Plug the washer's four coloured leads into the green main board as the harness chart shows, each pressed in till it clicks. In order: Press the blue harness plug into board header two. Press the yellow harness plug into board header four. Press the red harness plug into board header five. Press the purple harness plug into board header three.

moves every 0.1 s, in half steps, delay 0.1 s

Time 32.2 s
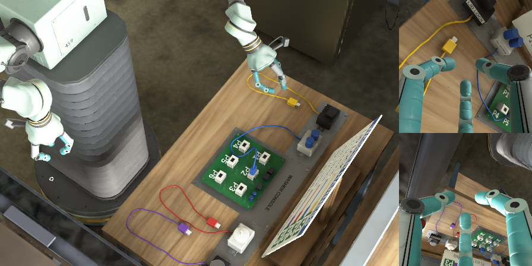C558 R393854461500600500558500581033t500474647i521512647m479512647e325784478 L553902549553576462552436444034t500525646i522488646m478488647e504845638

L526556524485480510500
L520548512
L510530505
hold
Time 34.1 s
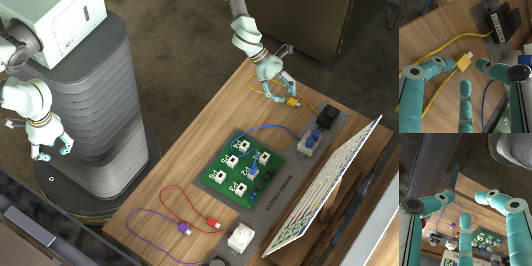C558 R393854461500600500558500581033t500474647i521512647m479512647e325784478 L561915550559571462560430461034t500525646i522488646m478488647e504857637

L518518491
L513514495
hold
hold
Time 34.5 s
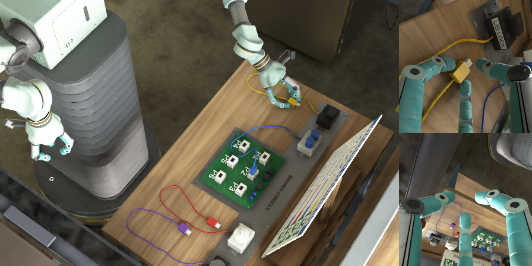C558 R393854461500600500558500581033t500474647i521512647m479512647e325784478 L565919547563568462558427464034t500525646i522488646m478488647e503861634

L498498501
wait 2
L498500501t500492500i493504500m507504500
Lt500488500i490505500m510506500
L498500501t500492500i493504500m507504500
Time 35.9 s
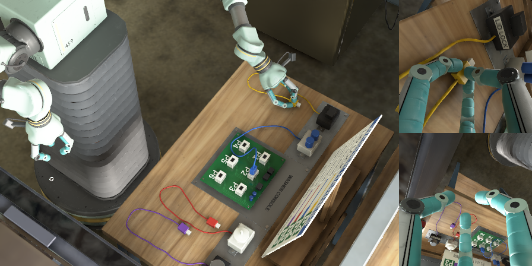C558 R393854461500600500558500581033t500474647i521512647m479512647e325784478 L565921547563568462558427465010t500506640i516496644m485497644e503862633

L499494503
L498478501504502499500m528509481
L496456500507508495500
L489436494520520490500i471509482m529509481
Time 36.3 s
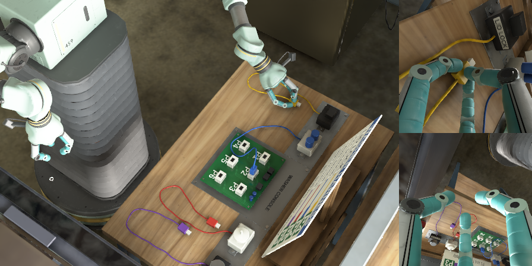C558 R393854461500600500558500581033t500474647i521512647m479512647e325784478 L565920547563568462558427464010t500506640i516496644m485497644e503861633

L482426488532534483500t500494497i471508482
L474422478545548478500t500496498m529507481
Re509500496 L469424469552558474500t500499500i470506481m530505481e503418469
L462432463558566471500t500498499i474507484m526505484
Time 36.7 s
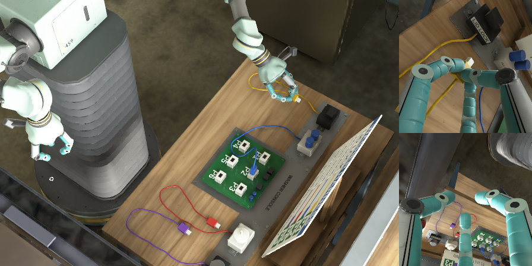C558 R393854462500600500558500581033t500474647i521512647m479512647e325784478 L563909545562569462544430444005t500501637i515499644m485501643e504852632

L459440460561570468500
L456448459562572467500t500498498
L454454458564574467500m526505484
L453462456564574467500
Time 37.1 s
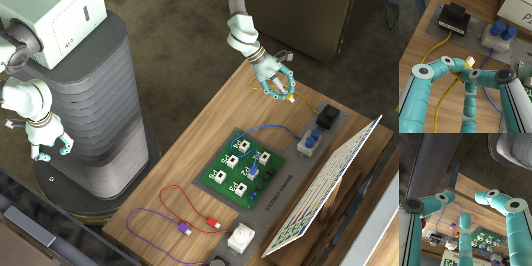C558 R393854461500600500558500581033t500474647i521512647m479512647e325784478 L558900539560571462510447416005t500501637i515499643m485501643e504838627

L453468456562576467500
L452472454562576467500
L452476454562578467500t500499500
L450480453561578468500
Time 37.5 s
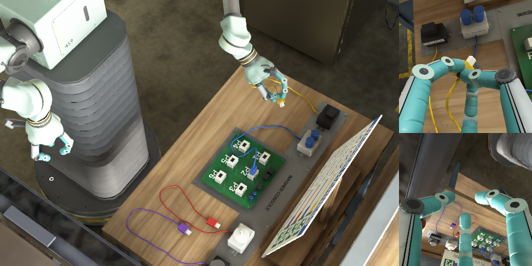C558 R393854461500600500558500581033t500474647i521512647m479512647e325784478 L550894531558573463464483408005t500500636i515499643m485504643e502828618

L450486455561580468500
L450490453559580469500
L450494453559580469500e477478436
L448500449557578470500e476484437
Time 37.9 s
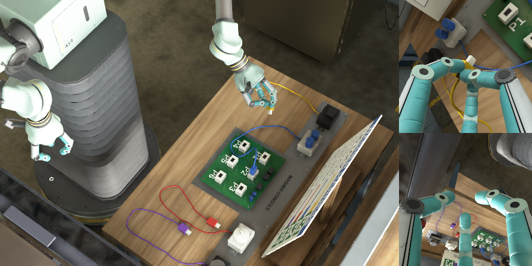C558 R393854461500600500558500581033t500474647i521512647m479512647e325784478 L542891523555575464427523435005t500500636i514498643m485505643e498819608

L446506450555576470500e481502441
L446512450551576472500e481504439
L447520452550572474500e478506438
L452528454544568476500e478512438
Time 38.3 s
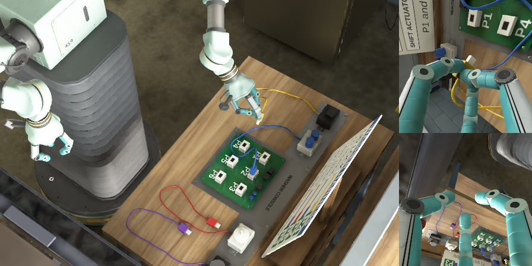C558 R393854461500600500558500581033t500474647i521512647m479512647e325784478 L532892513552578465415553492005t500500636i514498643m485505643e494818598

L456538459541560478500e485530444
L464548467531550481500
L472550477525538486500
L482546488514522492500
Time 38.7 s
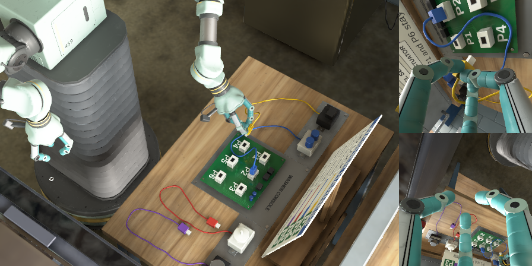C558 R393854461500600500558499581033t500474647i521512647m479512647e325784478 L524898505550580466428560535005t500500636i514498643m485505643e491820589

L490536495
L496524500
L499514503
hold
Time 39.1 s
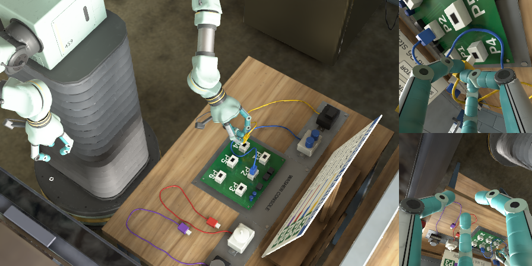C558 R393854461500600500558500581033t500474647i521512647m479512647e325784478 L522906503549580467434559546005t500500636i514498643m485505643e491824585

L500502504
hold
hold
hold
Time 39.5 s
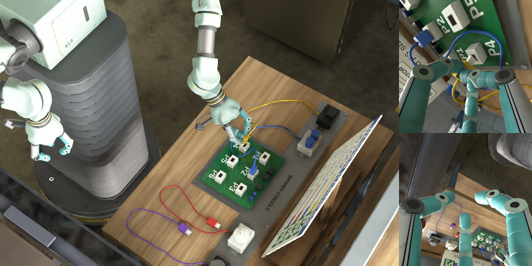C558 R393854461500600500558500581033t500474647i521512647m479512647e325784478 L522907503549580466434560546005t500500636i514498643m485505643e491825585

L499498503
hold
L499498503499502496500
L499498503495502493500
L500498504492502490500
L500498504491500488500
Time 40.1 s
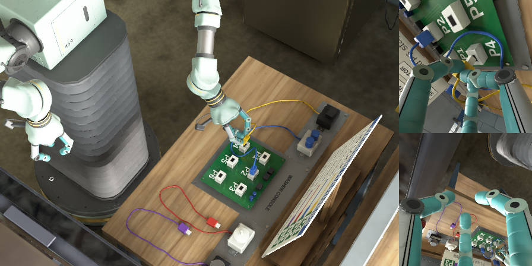C558 R393854461500600500558499581033t500474647i521512647m479512647e325784478 L522907503551579465436562545005t500500636i514498643m485505642e491825585

L498500505491500488500
L498500505491500488500
L497500503491500488500
L499498503491502487500
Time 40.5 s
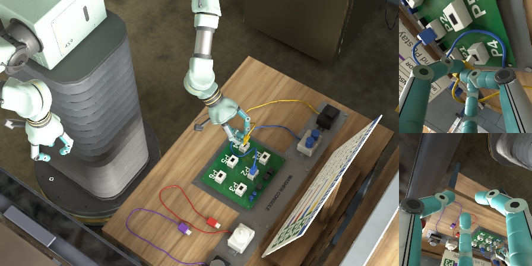C558 R393854461500600500558499581033t500474647i521512647m479512647e325784478 L522907503556573461440568542004t500500636i514498643m485505642e491826586

L499498503
L497500503495500493500
hold
hold
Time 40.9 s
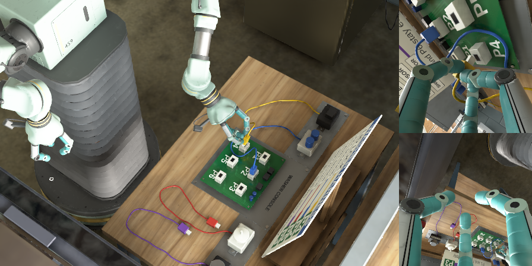C558 R393854461500600500558499581033t500474647i521512647m479512647e325784478 L522907503559569458444573540004t500500636i514498643m485506642e492827586

hold
Lm522497489
Lt500497500i477510484m522499489
Lt500518511i505494504m496484508
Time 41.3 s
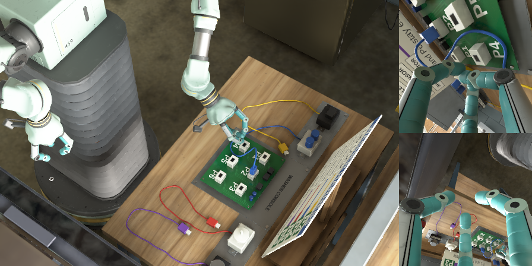C558 R393854461500600500558499581033t500474647i521512647m479512647e325784478 L522908503560569458444573540000t500498635i510497642m491508639e492827586

Lt500515510i501497502m500487506
Lt500515510i503496503m498486506
Lt500506504i501499502m500496502 B502506500
Li500500502m499498501 B508518500
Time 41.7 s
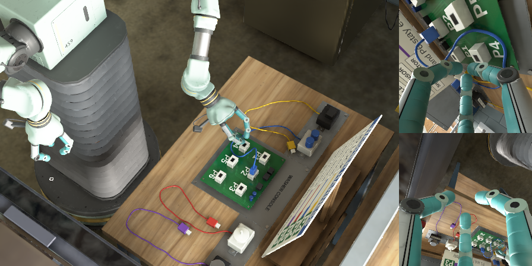C558 R393854461500600500558499581033t500474647i521512647m479512647e325784478 L522907503560569458444573540010t500512646i512493646m489495646e492827586

B514533500
Lt500500501 B518545500
B520549501
B518545501
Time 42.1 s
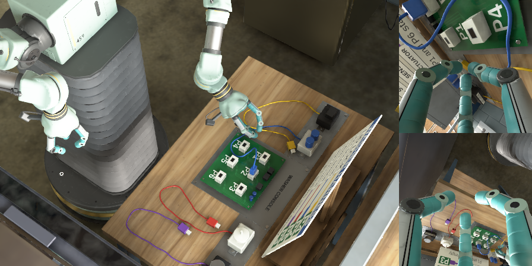C558 R406854469500600501558499581033t500474647i521512647m479512647e336784485 L535908511560569458444573540010t500513647i512494647m489494646e502827593

B513532501
B506516500
hold
hold
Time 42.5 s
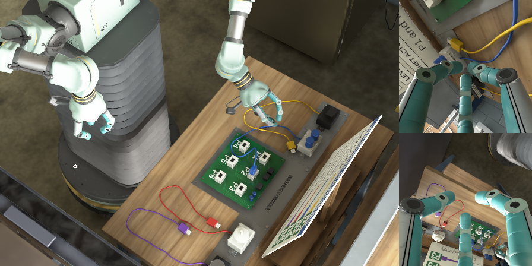C558 R418854477500600500558500582033t500475647i521512647m479512647e348785493 L547908519559569458444573539010t500513647i512494647m489494646e515826601

hold
hold
hold
hold
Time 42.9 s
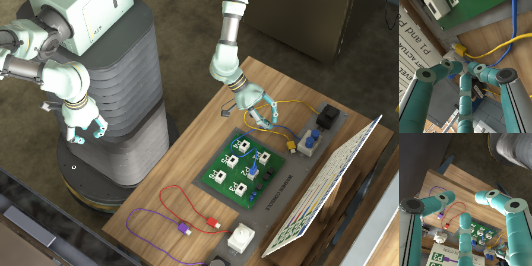C558 R415855475501600501558499582033t500475647i521512647m479512647e348784492 L544907517560568458444573540010t500513647i512494647m489494646e514827600

hold
hold
hold
hold
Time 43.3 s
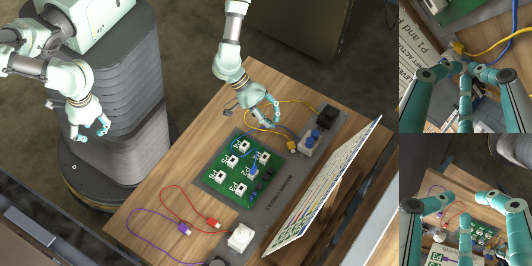C558 R417854476500600500558500582033t500475647i521512647m479512647e348784492 L545908518560569458444573539010t500513647i512494647m489494646e514827601

hold
hold
L500488506484486515500t500507499i505496499m494496500
L498478507470472527500t500512499i510494499m490494500
